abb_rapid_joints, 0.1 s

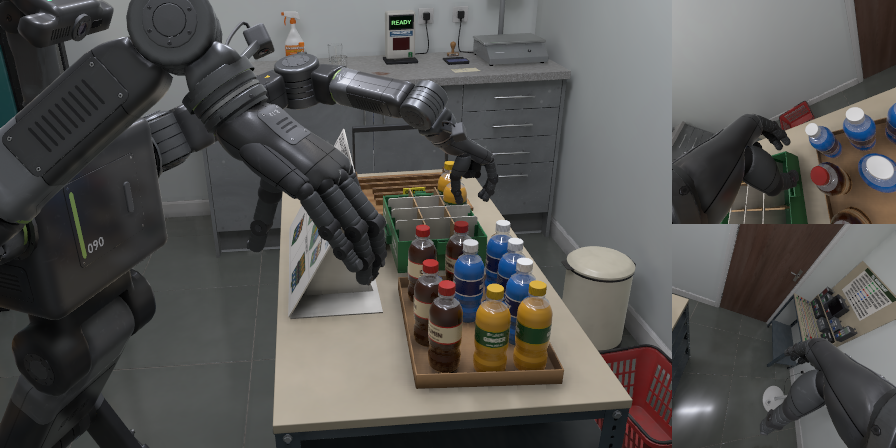R joints 114 39 -73 75 -102 96 -146, 552 -248 459, 0 0 -100, 100 0 0, 96, tips 15 -12 123, 21 106 124, 4 106 125, -13 107 122, -28 104 102. L joints 113 61 -115 82 68 -71 67, 557 483 217, 0 0 -100, -74 -67 0, 40, tips 15 -20 124, 23 -74 126, 6 -74 125, -10 -41 65, -22 -39 60. Torso joints 363. Base. Camera 782 -719 731, -36 83 -43, 92 38 -4
T_ROB_R: MoveAbsJ [114.0,39.3,-72.6,75.1,-102.2,95.6,-146.2], vmax, fine, tool0;
T_ROB_R: g_MoveTo 96.0;
T_ROB_R: Set_thumb [15.0,-12.0,123.1];
T_ROB_R: Set_index [21.1,105.6,124.2];
T_ROB_R: Set_middle [4.0,106.3,125.3];
T_ROB_R: Set_ring [-12.5,106.7,121.6];
T_ROB_R: Set_little [-28.1,104.4,102.2];
T_ROB_L: MoveAbsJ [113.4,61.0,-114.9,82.4,67.5,-70.7,67.3], vmax, fine, tool0;
T_ROB_L: g_MoveTo 39.5;
T_ROB_L: Set_thumb [15.0,-19.6,124.2];
T_ROB_L: Set_index [23.5,-73.8,125.6];
T_ROB_L: Set_middle [5.9,-74.4,125.3];
T_ROB_L: Set_ring [-10.1,-40.6,65.0];
T_ROB_L: Set_little [-21.7,-39.4,59.5];
Set_torso [362.8];
Set_base [0.0,0.0,0.0];

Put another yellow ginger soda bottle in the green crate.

T_ROB_R: MoveAbsJ [113.7,39.5,-72.7,75.5,-102.2,95.4,-146.0], vmax, fine, tool0;
T_ROB_L: MoveAbsJ [112.1,54.8,-114.6,83.1,67.8,-72.1,73.0], vmax, fine, tool0;
T_ROB_L: g_MoveTo 39.7;
T_ROB_L: Set_thumb [15.1,-19.6,124.2];
T_ROB_L: Set_index [23.4,-74.0,125.6];
T_ROB_L: Set_middle [5.9,-74.5,125.2];
T_ROB_L: Set_ring [-10.1,-39.7,65.8];
T_ROB_L: Set_little [-21.7,-39.4,59.6];
Set_torso [364.8];
Set_base [0.1,-0.1,0.0];
